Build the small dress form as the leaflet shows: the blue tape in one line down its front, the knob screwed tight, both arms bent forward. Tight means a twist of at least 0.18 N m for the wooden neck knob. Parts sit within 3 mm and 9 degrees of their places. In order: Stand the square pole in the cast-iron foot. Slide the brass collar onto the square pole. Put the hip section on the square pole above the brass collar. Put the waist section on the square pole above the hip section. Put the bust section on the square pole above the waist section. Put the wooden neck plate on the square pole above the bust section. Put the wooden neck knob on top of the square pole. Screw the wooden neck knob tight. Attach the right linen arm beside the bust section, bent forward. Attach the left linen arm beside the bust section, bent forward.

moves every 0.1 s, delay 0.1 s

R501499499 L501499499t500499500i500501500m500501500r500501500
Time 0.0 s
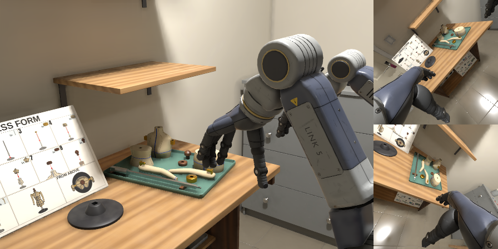C517 R573582475500600500443500582096t515488623i521606624m504606625r487607622l472604602e638577416 L522567394500600500557500418096t515512623i521394624m504394625r487393622l472396602e561582345

R501494498501498502500 L503503500500498500500t500491501i500509501m500509500r500509500l500507504
R502486497502495504500 L506508502500494500500t500489501i500513501m500512500r500512500l500509505
R504478495503493507500 L511513503500490500500t500485501i500514501m500512500r500512500l501509504
R505471492504490510500 L515517504500487500500t500487500i500512500m500512500r500512500l501510504
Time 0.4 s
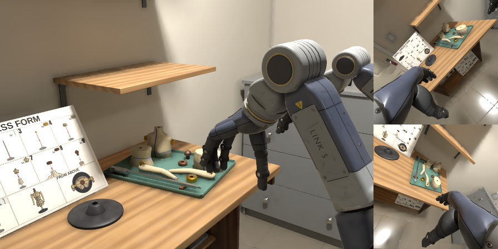C517 R573577474494600502438494578096t515488623i521606624m504606625r487607622l472604602e639577416 L524570395500600500564500423080t515501624i521407625m504405625r487404622l472404607e565583342

R506466491504488511500 L516519505500484500500t500487500i500512500m500512500r500512500l501508503
R506465491505488511500 L517519505500483500500t500494500i500510500m500512500r500512500l500510502
R505465492505488511500 L517519505500484500500t500494500i500505500m500505500r500505500l500506501
R505466492505487511500 L516519505500484500500t500496500i500503500m500505500r500504500
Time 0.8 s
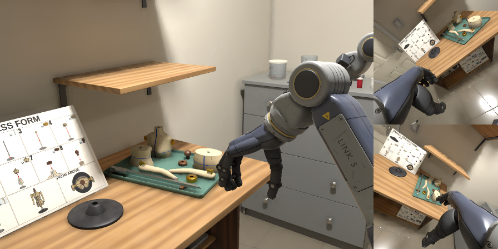C517 R575562471476597506427478565096t515488623i521606624m504606625r487607622l472604602e640577417 L531579398501600500581499441056t515490624i521420626m504418625r488418622l473416610e573584333

R505466491505487512500 L517519504499483500500t500490499i500504499m500501499r500502500l500502499
R505465490505488512500 L518520504500483500500t500498500i500501500m500502500
R506465491505488511500 L518520503500483500500t500491499i500505499m500503499
R506466491505488511500 L517520503500484500500t500503500i500498500m500501500
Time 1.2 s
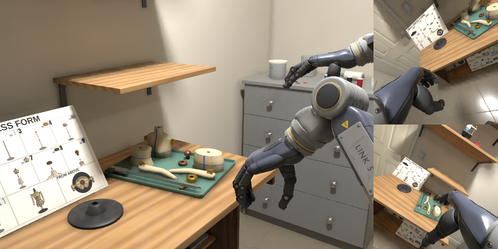C517 R576546467458591507422460548096t515488623i521606624m504606625r487607622l472604602e640576420 L538588400501600499593499464047t515483624i521422625m504420625r488420622l473418609e575583329

R506467491505488512500 L517520503501484500500
R505467491505487512500 L517520503501484501500m500499501
R505467491505488511500 L514516502500487501500
R505468491504489511500 L510511501500491500500
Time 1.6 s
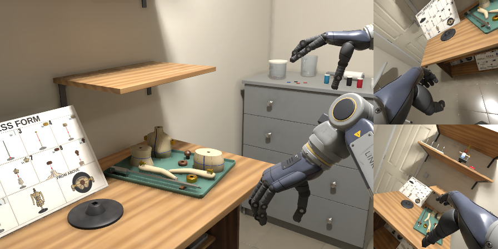C517 R578531464442581504423443529096t515488623i521606624m504606625r487607622l472604602e639574425 L545596402499600500599501486050t515485624i521421625m504420625r488420622l473418609e574583329

R504474492504490509500 L506506500500494500500
R503481494503492507500
R502488496501496504500 L501500499
hold
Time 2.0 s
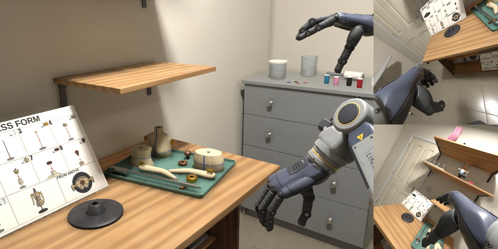C517 R579522461433574500427434518096t515488623i521606624m504606625r487607622l472604602e638571429 L547598402499600500600501491050t515486624i521420625m504420626r488420622l473418609e573583330

hold
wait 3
R501499498
hold
hold
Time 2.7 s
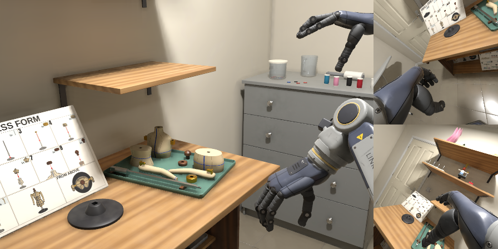C517 R579522461433574500427434518096t515488623i521606624m504606625r487607622l472604602e638571429 L547598402499600500600500491050t515486624i521420625m504420626r488420622l473418609e573583330

hold
L501500499 B502499501
B506496503
B512493505
B518489508
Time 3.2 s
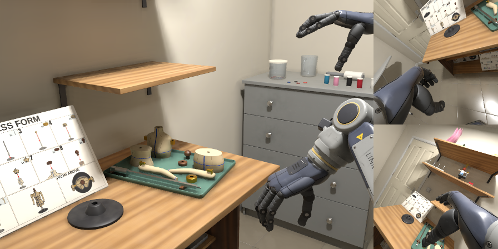C517 R578522462433574500427434518096t515488623i521606624m504606625r487607622l472604602e637571432 L546598403500600500600500491050t515486624i521420625m504420626r488420622l473418609e573583333

B525485511
B531482513
B536479515
B540476518
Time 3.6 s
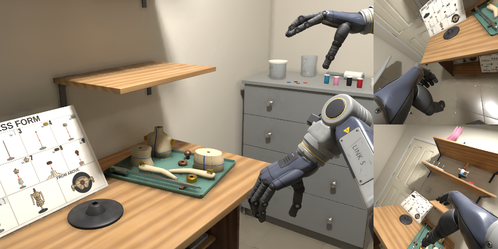C517 R573522474433574498426434515096t515488623i521606624m504606625r487607622l472604602e632571447 L543598414499600500600501495050t515486624i521420625m504420626r488420622l473418609e573584346

B544474520
B549472522
B553469523
B555467525
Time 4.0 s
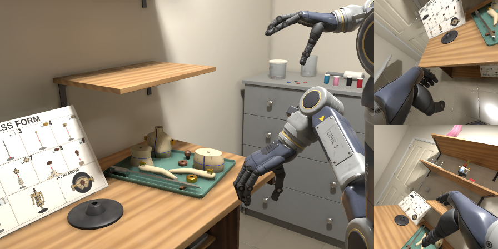C517 R563522494433574493426434511096t515488623i521606624m504606625r487607622l472604602e623571472 L537598432499600500600501501050t515486624i521420625m504420626r488420622l473418609e571583367

B558466526
L501499499 B560466526
B561465526
B561464527
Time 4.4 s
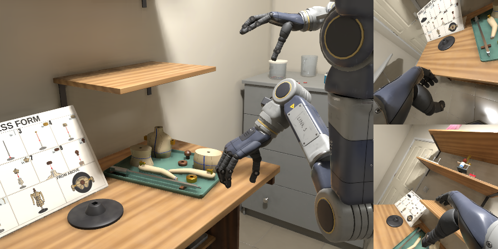C517 R549522519434574488425434505096t515488623i521606624m504606625r487607622l472604602e610571502 L528598455499600500600501509050t515486624i521420625m504420626r488420622l473418609e566584392

B561464527
B560465527
B559466526
B557467525
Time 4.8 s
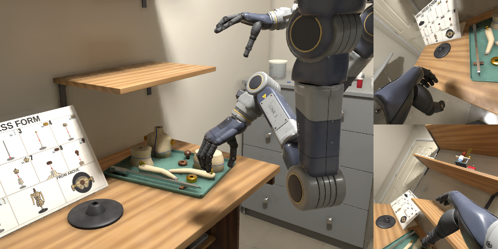C517 R532522543435574482425434499096t515488623i521606624m504606625r487607622l472604602e595571530 L517598477500600500598501517050t515486624i521420625m504420626r488420622l473418609e560583418

B555468524
B552470523
B548473521
B543475519
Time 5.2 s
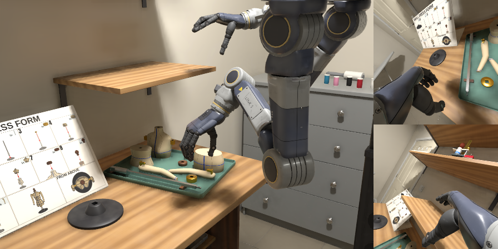C517 R516522563437574478425434493096t515488623i521606624m504606625r487607622l472604602e579571554 L505598496500600499597501525050t515486624i521420625m504420626r488420622l473418609e553583439

B538477517
B533480515
B528483513
B523487510
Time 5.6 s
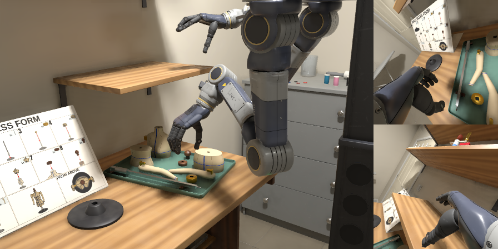C517 R503522576438574474426434489096t515488623i521606624m504606625r487607622l472604602e569571569 L496598509500600499596501529050t515486624i521420625m504420626r488420622l473418609e547583453

B517490507
B510494504
B504497502
L502499497501500500500
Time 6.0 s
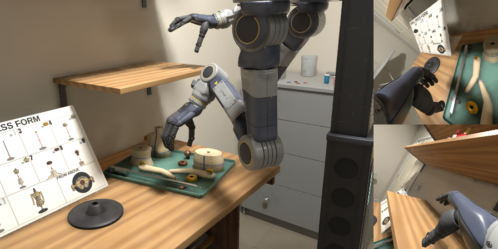C517 R498522581439574473426434488096t515488623i521606624m504606625r487607622l472604602e565571574 L492598514500600499595500531050t515486624i521420625m504420626r488420622l473418609e545583457

hold
hold
hold
L499500501
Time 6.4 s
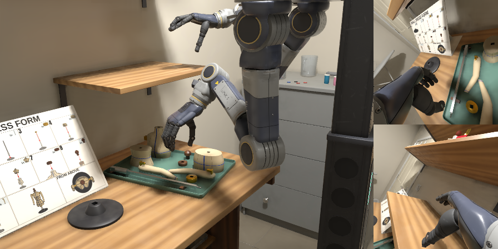C517 R499522580438574473426434488096t515488623i521606624m504606625r487607622l472604602e565571574 L493598513500600500595500531050t515486624i521420625m504420626r488420622l473418609e545583457

hold
hold
hold
L492505499500496501500t500492501i500507501m500508500r500508500l500509500
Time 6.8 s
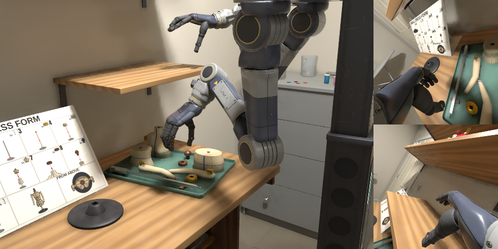C517 R498522580439574473426434488096t515488623i521606624m504606625r487607622l472604602e565571574 L492598513500600500595500531050t515486624i521420625m504420626r488420622l473418609e545583458

L481513500499491503500t500488501i500512501m500512500r500512500l500512500
L474522504499487504500t500492500i500508500m500508500r500508500l500507500
L471528508500484504500t501490498i500505499m500503499r500506500l500505500
L470530508499482504500t500498500i500503500m500502500
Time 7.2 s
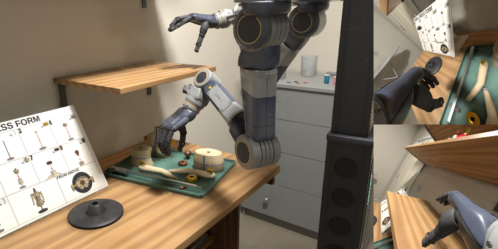C517 R498522580439574473426434488096t515488623i521606624m504606625r487607622l472604602e565571574 L483605514496600499589504545031t515476625i521430626m504430626r488430622l473428609e541584462

L469529505498482505500t500492498i500507499m500503499
L466525501498483505500t501482495i500512497m500506498
L465521498498483505500t500501500i500501500m500501500
L467517502500482504500i500496501
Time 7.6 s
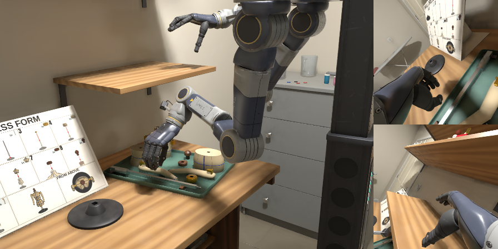C517 R498522580439574473426434488096t515488623i521606624m504606625r487607622l472604602e565571574 L468618515490599493573512567011t516463621i521439624m504434624r488432622l473430609e531582471

L471515510501482501500
L483513524504485497500
L496512534506487494500i500499500
L504509531506491493500
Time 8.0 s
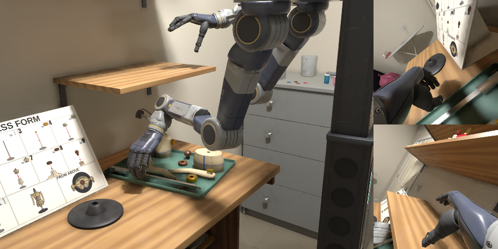C517 R498522580439574473426434488096t515488623i521606624m504606625r487607622l472604602e565571574 L458625522493600494554508584025t515473624i521433625m504433625r488432622l473430609e519575485

L506505523505495494500
L504502512503497497500
hold
L500500499
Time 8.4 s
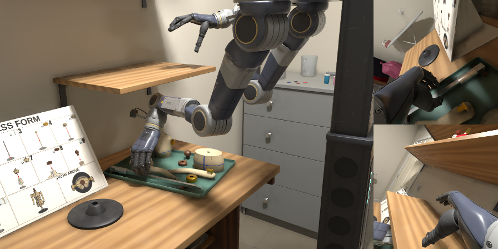C517 R498522581438574473426434488096t515488623i521606624m504606625r487607622l472604602e565571574 L459627532500600500547500588025t515473624i521433625m504433625r488432622l473430609e517572491

hold
hold
hold
hold
hold
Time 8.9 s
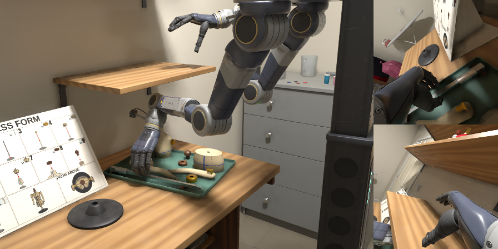C517 R498522580439574473426434488096t515488623i521606624m504606625r487607622l472604602e565571574 L459627532500600500547500588025t515473624i521433625m504433625r488432622l473430609e517572491

L501499498
hold
hold
hold
L501504500
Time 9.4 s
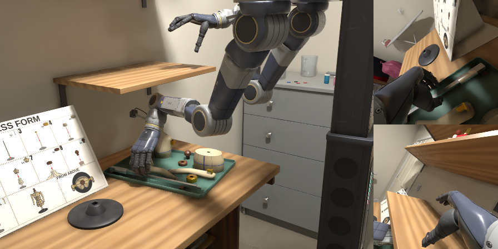C517 R498522580439574473426434488096t515488623i521606624m504606625r487607622l472604602e565571574 L459627531500600500547500588025t515473624i521433625m504433625r488432622l473430609e517572491

L501509500
L501510499
L501508499
L501505499
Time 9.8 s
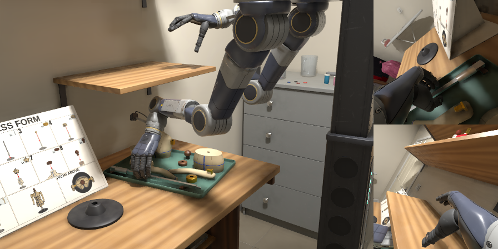C517 R498522580439574473426434488096t515488623i521606624m504606625r487607622l472604602e565571574 L459631531500600500547500588025t515473624i521433625m504433625r488432622l473430609e517572491

hold
hold
Lt500497500i500504500m500504500r500505500l500504500
Lt500496500i500505500m500505500l500505500
Lm500505500r500505500l500505500
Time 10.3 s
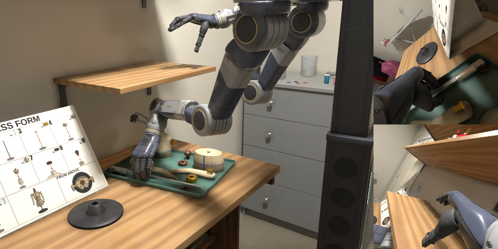C517 R498522580439574473426434488096t515488623i521606624m504606625r487607622l472604602e565571574 L459632531500600500547500588021t515471624i521436625m504436625r488435622l472433609e517572491

Lt500497500i500505500m500505500r500506500l500505500
Lt500497500i500505500m500505500r500505500l500505500
Li500505500m500505500r500506500l500505500
Lt499497500i500505500m500505500r500506500l500505500
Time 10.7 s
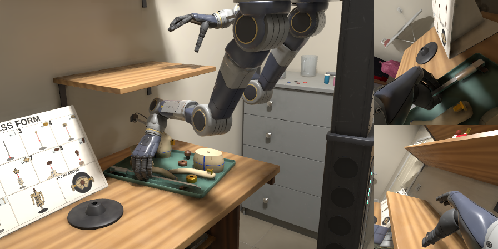C517 R498522580439574473426434488096t515488623i521606624m504606625r487607622l472604602e565571574 L459632531500600500547500588011t516468624i521441625m504441625r488442622l472439609e517572491

Lt499497500i500505500m500505500r500506500l500505500
Lt500496500i500506500m500505500r500504500l500505500
Lt501500500m500501500r500502499l500505500
Lt501494499i500502499m500501499r500502499l500505500
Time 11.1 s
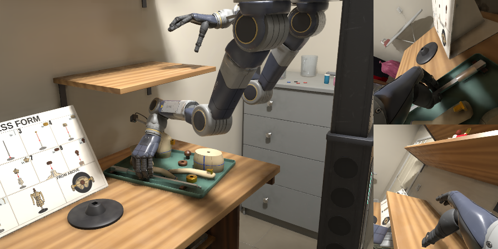C517 R498522580439574473426434488096t515488623i521606624m504606625r487607622l472604602e565571574 L459632531500600500547500588007t515468625i521446626m504445626r487446622l472445609e517572491

Lt501489496i499504497m500502498r500503499
Lt501485495i499505497r500502499
hold
Li500507498m500504499r501503499l501501500
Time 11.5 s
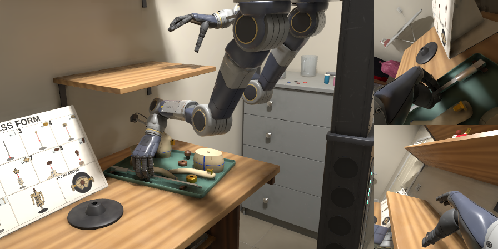C517 R498522580439574473426434488096t515488623i521606624m504606625r487607622l472604602e565571574 L459632531500600500547500588006t515466624i521445625m504445625r487445622l472448609e517572491

hold
hold
hold
L500489499500501500500
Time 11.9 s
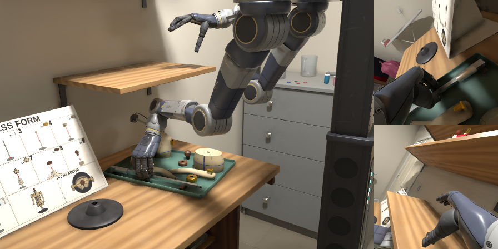C517 R498522580439574473426434488096t515488623i521606624m504606625r487607622l472604602e565571574 L459632531500600500547500588005t515466624i521446626m504445626r487446622l473449609e517572491

L500479498498502501500
L500480495494506503500
L499485492489509503500
L498488489487511503500
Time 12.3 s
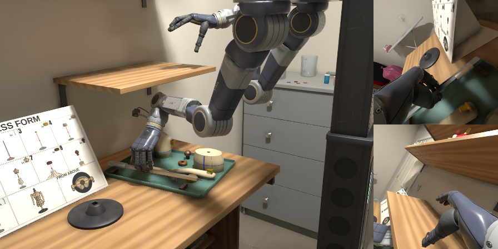C517 R498522580439574473426434488096t515488623i521606624m504606625r487607622l472604602e565571574 L459624529497600491555509583005t516466624i521445626m504446626r488447622l473449609e517573490

L497489488487511503500
L497489486487511502500
L497488485486511501500t499487496i499509497
L496489484486512500500
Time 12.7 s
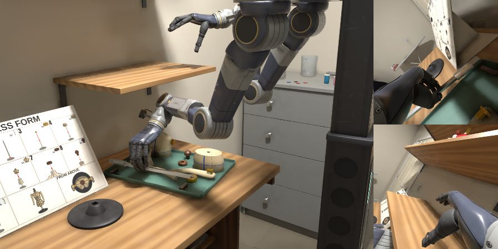C517 R498522580439574473426434488096t515488623i521606624m504606625r487607622l472604602e565571574 L457620524492596474566525571005t516466624i521445626m504446626r488447622l473449609e517574488

L495489483486512499500
L495488483486512499500
L494487482487511499500
L493487482487512498500
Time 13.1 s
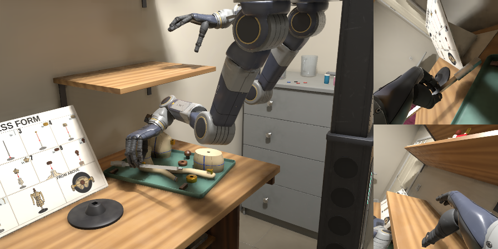C517 R498522580439574473426434488096t515488623i521606624m504606625r487607622l472604602e565571574 L454614515487588454579537549005t516466624i521445626m504446626r488447622l473449609e519577481

L493487482487513497500
L493486482488513497500
L493486482489513497500
L493486483489513497500
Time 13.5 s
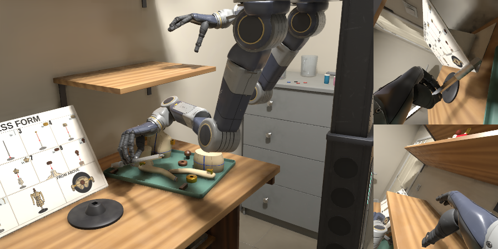C517 R498522580439574473426434488096t515488623i521606624m504606625r487607622l472604602e565571574 L451608506481579442589539525005t516466624i521445626m504446626r488447622l473449609e522579473

L493486484488513497500
L492486486486511498500
L493488487484508498500
L493488488484508498500
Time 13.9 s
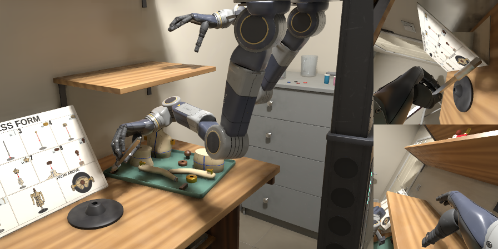C517 R498522580439574473426434488096t515488623i521606624m504606625r487607622l472604602e565571574 L447602500475567430593537502005t516466624i521445626m504446626r488447622l473449609e525581468

L493488489484508498500
L493489489485508498500
L493489488485509498500
L493489488485509498500t498487496m501504498r500501500
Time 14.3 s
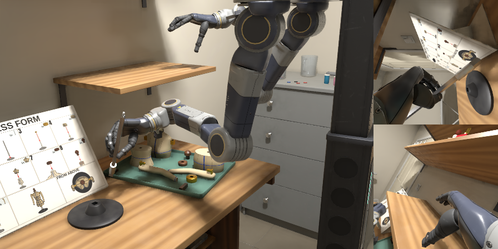C517 R498522580439574473426434488096t515488623i521606624m504606625r487607622l472604602e565571574 L444596494467550420593531481005t516466624i521445626m504446626r488447622l473449609e528582465

L492490489485509499500
L492491489485509499500
L492492489485510498500
L492493489485510498500
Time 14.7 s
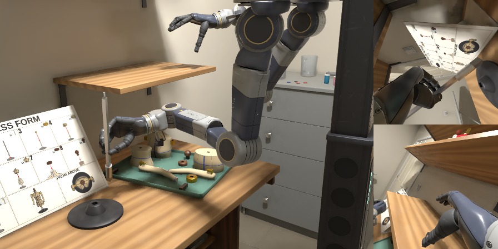C517 R498522580439574473426434488096t515488623i521606624m504606625r487607622l472604602e565571574 L439592489457532416590521462005t515466624i521446626m505446626r487447622l473449609e534583461

L492494488485510499500
L491496487485510499500
L491498486485510498500
L491501486486509497500
